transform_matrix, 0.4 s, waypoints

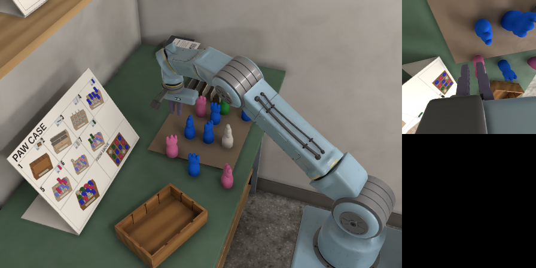R 653 -294 941, 0 0 -100, -100 0 0, 13. Base. Camera 205 721 1866, 24 -69 -68, -94 -33 1
matrix: -0.004 -1.000 0.002 0.653 -1.000 0.004 -0.002 -0.294 0.002 -0.002 -1.000 0.941; gripper: 0.013
base: 0.000 0.000 0.000

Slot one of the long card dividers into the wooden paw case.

matrix: -0.004 -1.000 0.002 0.654 -1.000 0.004 -0.001 -0.295 0.001 -0.002 -1.000 0.941
base: 0.000 -0.115 -0.001
